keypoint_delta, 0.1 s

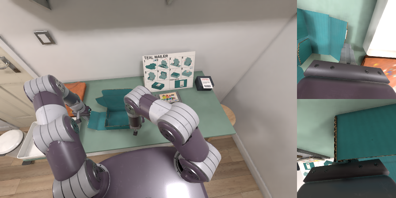R -75 815 428, -1 79 61, -100 4 -7, 13. L -426 786 396, -2 100 1, -100 -2 -5, 0. Base. Head -10 54. Camera 839, 0 81 58, 100 0 0

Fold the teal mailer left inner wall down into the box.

R498504498495495506512496507 L521489493492500513502501514 B500500500
